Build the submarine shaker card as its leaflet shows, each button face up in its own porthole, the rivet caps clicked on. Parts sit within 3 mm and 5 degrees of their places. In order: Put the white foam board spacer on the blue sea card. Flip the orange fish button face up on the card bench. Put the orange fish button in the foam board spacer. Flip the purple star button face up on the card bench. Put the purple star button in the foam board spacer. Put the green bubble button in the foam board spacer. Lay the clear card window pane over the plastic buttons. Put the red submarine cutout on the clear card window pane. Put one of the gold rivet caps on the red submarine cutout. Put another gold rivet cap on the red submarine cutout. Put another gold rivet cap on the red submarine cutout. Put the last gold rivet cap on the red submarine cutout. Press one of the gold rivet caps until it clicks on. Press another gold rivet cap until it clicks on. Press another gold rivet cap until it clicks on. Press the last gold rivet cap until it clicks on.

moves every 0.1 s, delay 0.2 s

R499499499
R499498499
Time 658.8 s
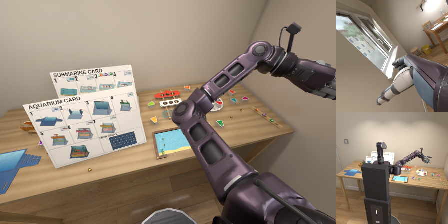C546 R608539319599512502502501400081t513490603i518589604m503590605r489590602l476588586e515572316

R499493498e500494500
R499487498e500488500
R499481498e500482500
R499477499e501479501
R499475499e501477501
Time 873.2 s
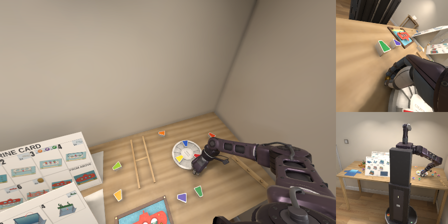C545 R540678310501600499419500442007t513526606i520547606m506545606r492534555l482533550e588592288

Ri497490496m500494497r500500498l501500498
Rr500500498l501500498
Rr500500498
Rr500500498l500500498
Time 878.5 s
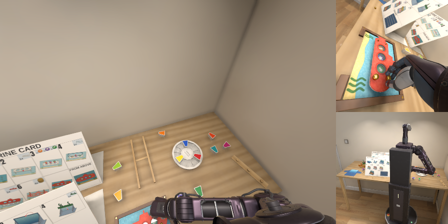C545 R489674265500600498402500518009t510526605i522548606m505548605r492536548l482535543e577617262

Rt501501500r500499503l500499503
Ri499499500m501500500r500500502l500500502
Rt501501500r500500502l501500501
Rl500500501
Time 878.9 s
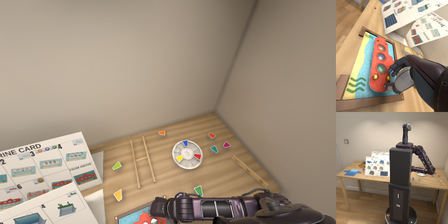C545 R489674265500600498402500518022t512522604i520557605m505556605r492534552l482533548e577617262

Rr500500502l500500501
R499499500i500501500l500500501
R499490500m500501500l501500502
R499480500
R499478500
R499482500
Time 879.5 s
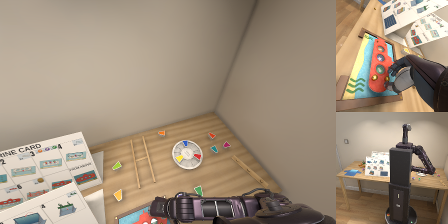C545 R489671265500600498402500518022t513522604i520557605m506557605r492534555l482533550e577617262

R499490500
R499496500
hold
hold
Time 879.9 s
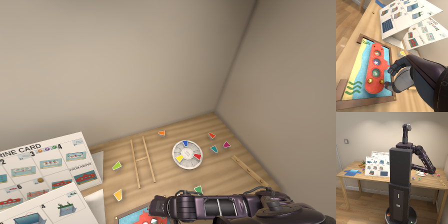C545 R489665265500600498402500518022t513522604i520557605m506557605r492534555l482533550e578616263

hold
B499502500
B496506499
B493511498
B491516498
B488521497
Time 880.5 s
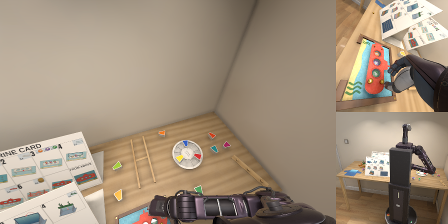C546 R488665265500600498402500518022t513522604i520557605m506557605r492534555l482533550e578616263

B485525496
B483528496
B481533496
B478537495
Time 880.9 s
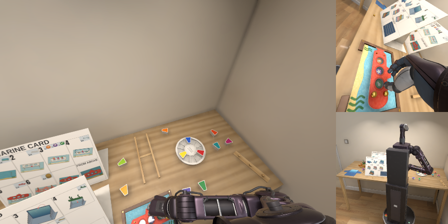C546 R488665265500600498402500518022t513522604i520557605m506557605r492534555l482533550e578616263

B476541494
B474544493
B472548493
R499500500 B470550493
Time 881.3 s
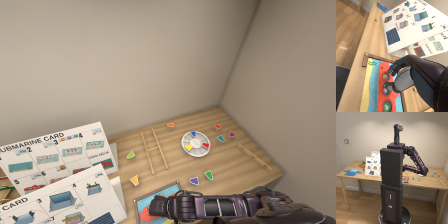C546 R488665265500600498402500518022t513522604i520557605m506557605r492534555l482533550e578616263

B468554492
B467557492
B466558492
B464560491
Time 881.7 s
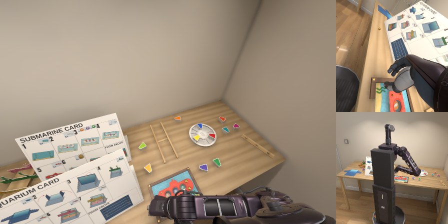C546 R488665265500600498402500518022t513522604i520557605m506557605r492534555l482533550e578616263

B463563490
B462565491
B462565491
B461566490
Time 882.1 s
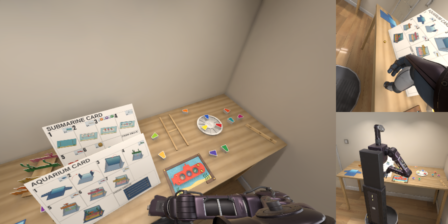C546 R488665265500600498402500518022t513522604i520557605m506557605r492534555l482533550e578616263

B461566490
B460567491
B461567491
B461567490
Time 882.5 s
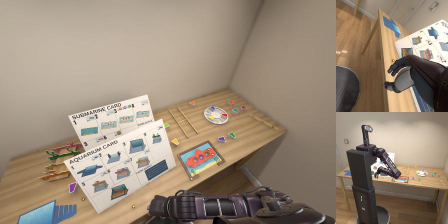C545 R489665265500600498402500518022t513522604i520557605m506557605r492534555l482533550e578616264

B462566490
B462565491
B463562491
B463562491
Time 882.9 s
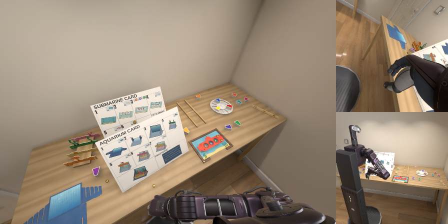C545 R489665265500600498402500518022t513522604i520557605m506557605r492534555l482533550e578616263

B465560491
B467557492
B468554492
B469552493
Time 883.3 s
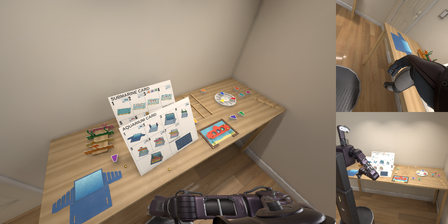C545 R489665266500600498402500518022t513522604i520557605m506557605r492534555l482533550e578616264

B471549493
B474545493
B476541494
B477538495
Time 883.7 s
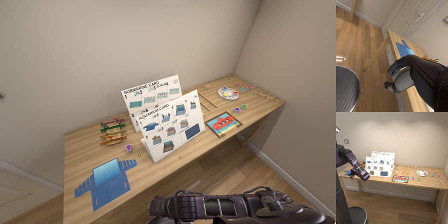C545 R489665266500600498402500518022t513522604i520557605m506557605r492534555l482533550e579616264

B480533495
B482530495
B485526496
B487522497
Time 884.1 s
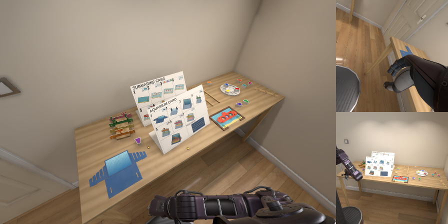C545 R489665266500600498402500518022t513522604i520557605m506557605r492534555l482533550e579616264

B490517498
B493512498
B496507499
hold
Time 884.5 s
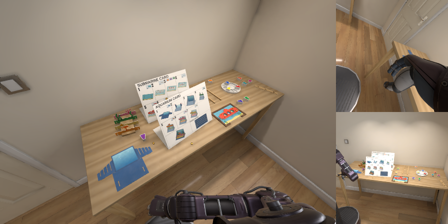C545 R489665266500600498402500518022t513522604i520557605m506557605r492534555l482533550e579616264

hold
hold
hold
hold
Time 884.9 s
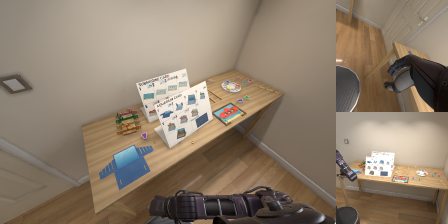C545 R489665266500600498402500518022t513522604i520557605m506557605r492534555l482533550e579616264

R494500512501503501500
R491501526501507503500
R487501538501510504500
R485501543502511504500
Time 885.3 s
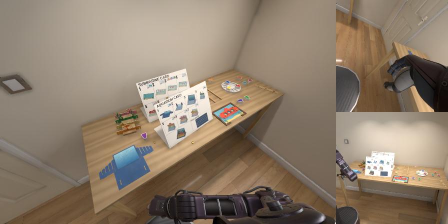C545 R488665267499600498402499519022t513522604i520557605m506557605r492534555l482533550e578616264

R484501546502512505500
R484501546502513505500
R485501546502514505500
R485501545502515505500
